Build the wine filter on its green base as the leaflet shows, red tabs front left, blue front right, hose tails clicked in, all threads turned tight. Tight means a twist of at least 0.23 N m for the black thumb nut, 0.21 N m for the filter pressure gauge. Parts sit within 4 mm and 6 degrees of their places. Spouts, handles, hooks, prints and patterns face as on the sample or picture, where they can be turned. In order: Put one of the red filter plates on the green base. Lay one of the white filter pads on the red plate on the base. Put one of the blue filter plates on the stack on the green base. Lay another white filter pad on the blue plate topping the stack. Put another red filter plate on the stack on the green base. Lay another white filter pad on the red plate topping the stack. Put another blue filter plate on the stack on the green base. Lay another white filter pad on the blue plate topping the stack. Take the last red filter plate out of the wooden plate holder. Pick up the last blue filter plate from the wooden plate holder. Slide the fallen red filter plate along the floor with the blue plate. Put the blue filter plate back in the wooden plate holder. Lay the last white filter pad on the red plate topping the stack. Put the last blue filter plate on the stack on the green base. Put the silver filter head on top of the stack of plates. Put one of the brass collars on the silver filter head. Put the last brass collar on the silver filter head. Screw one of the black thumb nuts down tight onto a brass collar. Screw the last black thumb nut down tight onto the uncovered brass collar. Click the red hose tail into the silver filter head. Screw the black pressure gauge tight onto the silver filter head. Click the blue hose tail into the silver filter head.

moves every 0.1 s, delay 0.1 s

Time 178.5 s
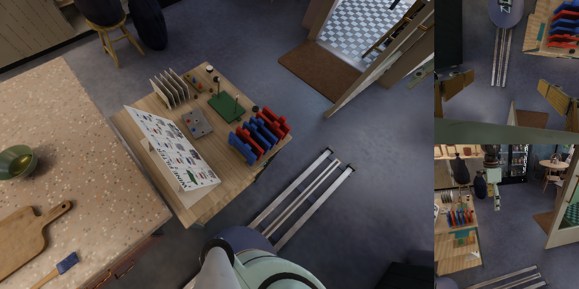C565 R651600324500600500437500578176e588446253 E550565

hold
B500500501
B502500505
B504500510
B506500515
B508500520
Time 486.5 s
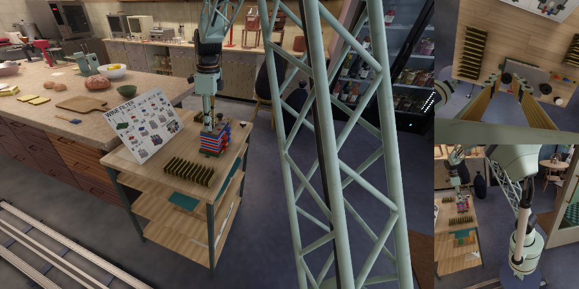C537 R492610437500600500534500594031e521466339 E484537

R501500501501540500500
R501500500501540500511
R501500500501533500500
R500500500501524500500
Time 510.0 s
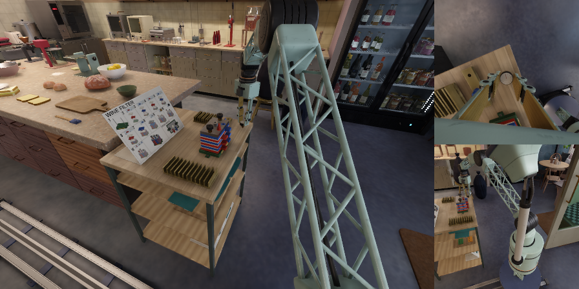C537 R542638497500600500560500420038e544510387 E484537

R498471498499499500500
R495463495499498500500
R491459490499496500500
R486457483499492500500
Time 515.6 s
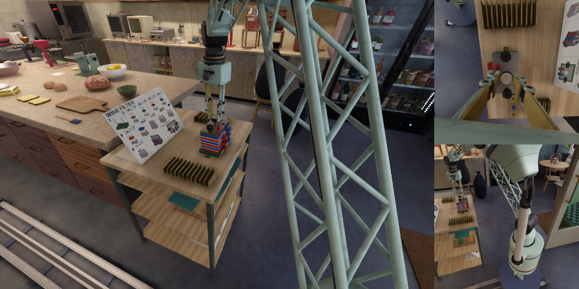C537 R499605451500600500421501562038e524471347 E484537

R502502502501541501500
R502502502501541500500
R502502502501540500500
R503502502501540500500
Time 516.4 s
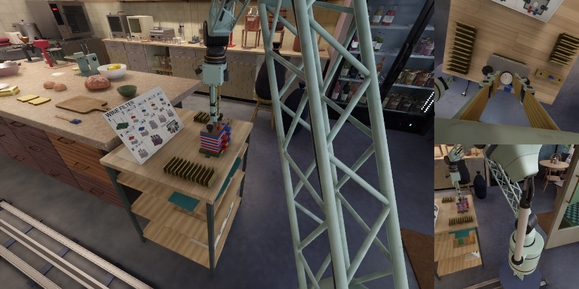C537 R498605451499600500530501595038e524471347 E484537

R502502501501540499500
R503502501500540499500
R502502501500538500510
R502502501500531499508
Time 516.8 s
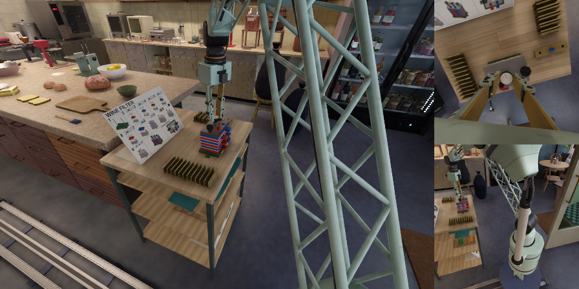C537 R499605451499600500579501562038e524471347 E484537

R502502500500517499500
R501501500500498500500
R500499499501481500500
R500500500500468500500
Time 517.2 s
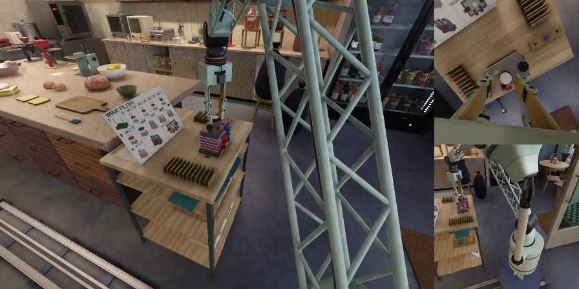C537 R499605451499600501586500551046e524471347 E484537

R500500500500461500500
R500500501500459500500
R500500500500460499500
R500500500500459499500
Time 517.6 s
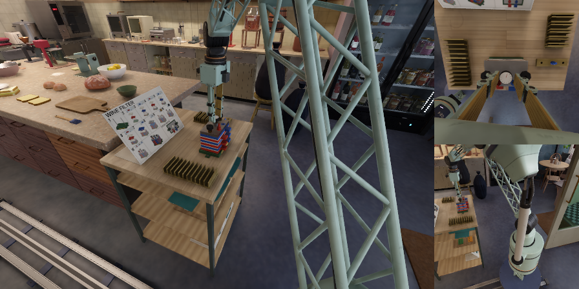C537 R499605451499600500545500589046e524471347 E484537

R500500500500459500500
R500500500501459500500
R500500500501459500500
R500500499500460500500
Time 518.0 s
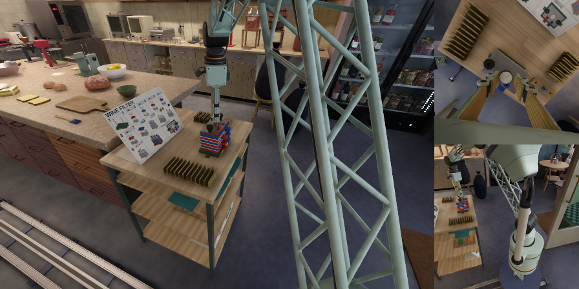C537 R499605451500600501484499599046e524471346 E484537

R500500500500459500500
R500501500500459500500
R500500500500459499500
R500500500500460499500
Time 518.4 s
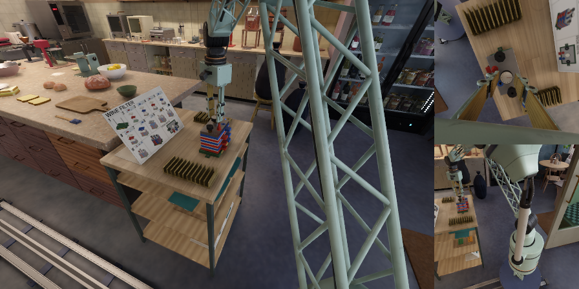C537 R499605451499600501429499571046e524471346 E484537

R500500500500459500500
R500500500500459500500
R500500500500459500500
R500500500500459500500
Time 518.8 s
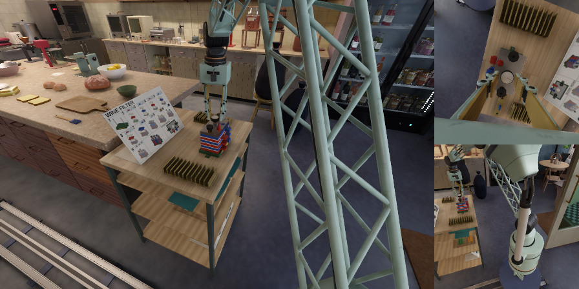C537 R499605451499600500401499516046e524471347 E484537

R501500500500460500500
R500500500501460499500
R500500500501459499500
R500499500500459500500
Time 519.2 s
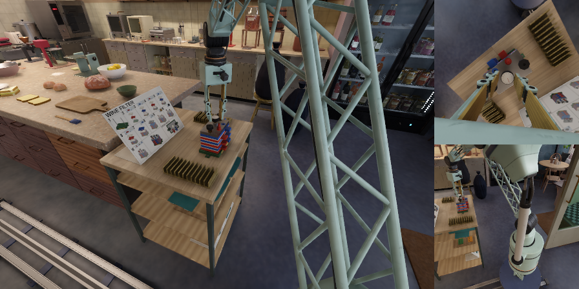C537 R499605451500600501410500456046e524471347 E484537

R500500500500459500500
R500500500500459500500
R499500500500459500500
R500501500500460499500
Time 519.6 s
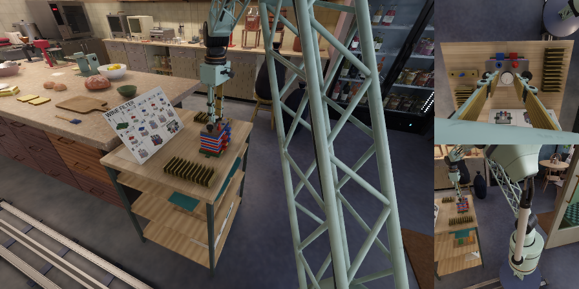C537 R499605451499600501453500412046e524471346 E484537

R500500500501460499500
R500500500501459500500
R500500500500459500500
R500500500500459500500
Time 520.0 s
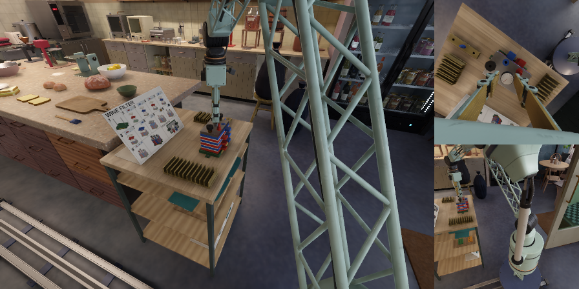C537 R499605451500600501513501401046e524471346 E484537

R500500500500459500500
R500500500500460500500
R500500500500460499500
R500500500500459499500
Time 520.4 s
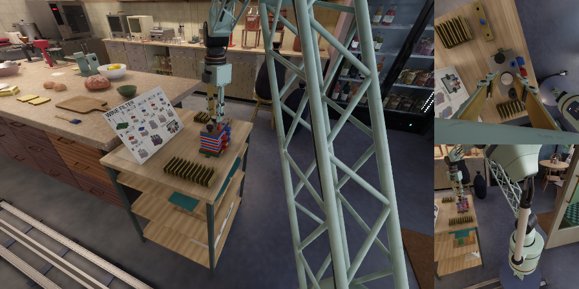C537 R499605451499600500568501427046e524471347 E484537

R500500500500459500500
R500500500500459500500
R500500500501462500489
R500500500501470500500
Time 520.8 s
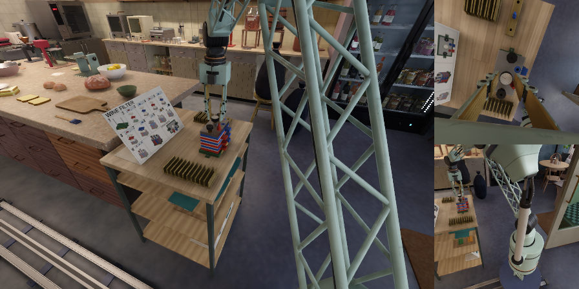C537 R499605451500600500598500481046e524471347 E484537

R500500500500480500500
R501500499499490500500
hold
hold
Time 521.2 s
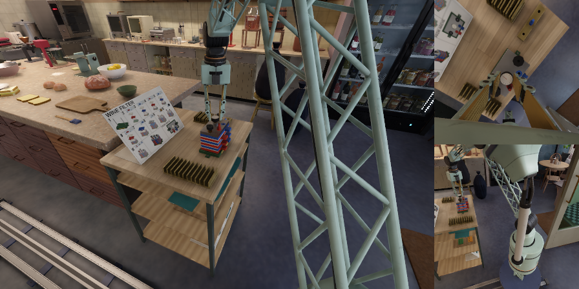C537 R499605451499600501600501507038e524471346 E484537

R501500499500501500500
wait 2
R501500499500510500500
R501500499500520500500
R501500499499531500500
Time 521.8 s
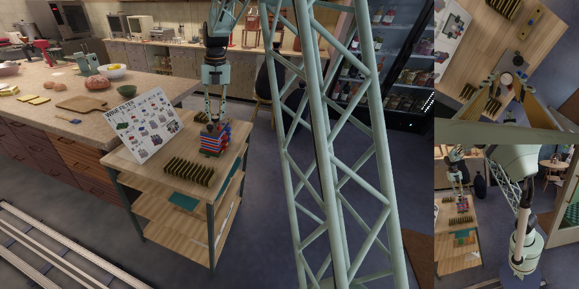C537 R499605451499600501600501501038e524471346 E484537

R501500500499538500500
R501500499500542500500
R501500499500542500500
R500500500499541500500
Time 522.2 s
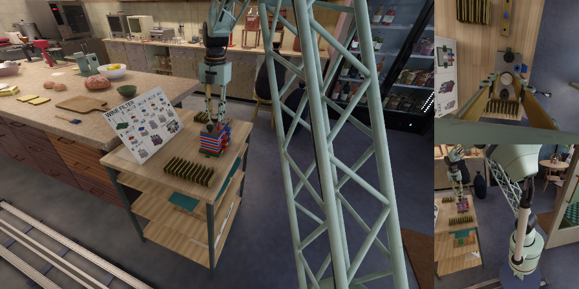C537 R499605451500600501587501451038e524471346 E484537

R500500500499541501500
R500500500500542501500
R500500500500541500500
R499500501500541500500
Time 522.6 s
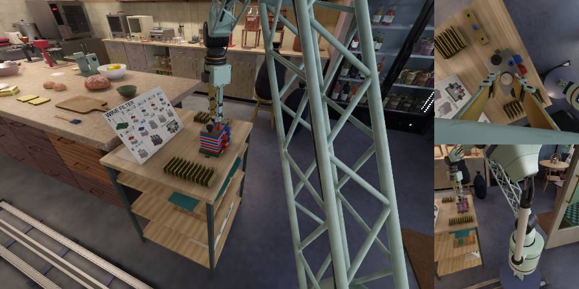C537 R499605451499600501542501409038e524471347 E484537

R499500501500541500500
R499500501500541500500
R499500502500541501500
R499500502500541501500
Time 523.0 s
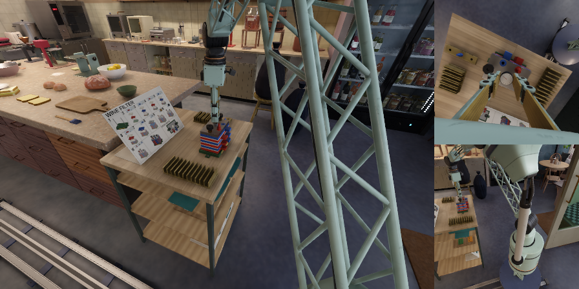C537 R499605451500600500480501402038e524471346 E484537

R499500502500541501500
R499500503500540501500
R499500503500540501500
R500500503500541501500
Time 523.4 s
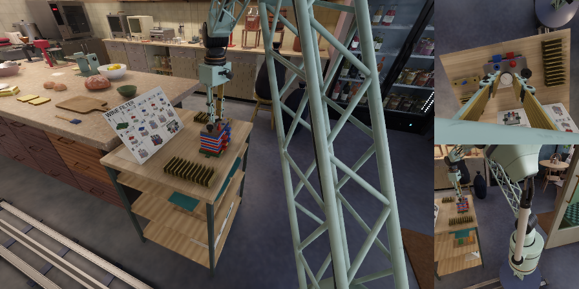C537 R499605451500600500427500431038e524471346 E484537

R500500503500541501500
R500500503500541501500
R500500504501541501500
R501500504501541501500
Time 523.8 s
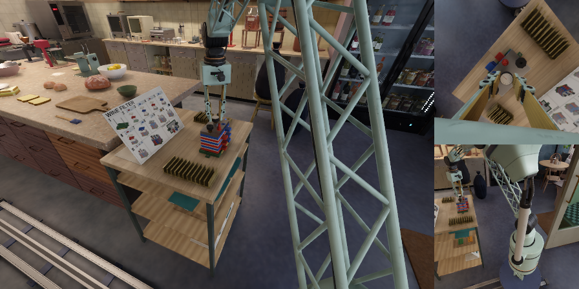C537 R499605450500600500401500487038e524471347 E484537

R501500504501541501500
R501500504501541501500
R502500504501541500500
R502500503501541500500
